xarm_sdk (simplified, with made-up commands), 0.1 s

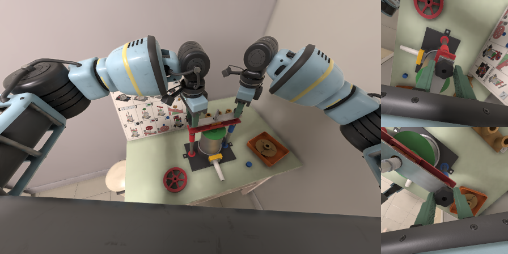R 540 -166 267, 0 0 -100, 93 -38 0, 32. L 480 14 270, 0 0 -100, 89 45 0, 34. Base. Camera 163 4 614, 64 3 -77, 5 -100 0
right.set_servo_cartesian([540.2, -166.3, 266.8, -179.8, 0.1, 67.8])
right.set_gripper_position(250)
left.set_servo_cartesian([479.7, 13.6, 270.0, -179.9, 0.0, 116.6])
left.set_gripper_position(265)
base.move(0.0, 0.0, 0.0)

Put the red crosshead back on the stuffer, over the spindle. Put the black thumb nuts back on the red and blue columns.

right.set_servo_cartesian([540.2, -166.3, 271.8, -179.6, -0.2, 67.8])
right.set_gripper_position(366)
left.set_servo_cartesian([479.5, 12.8, 273.4, -179.7, 0.4, 116.5])
left.set_gripper_position(328)
base.move(0.0, -0.2, 0.0)
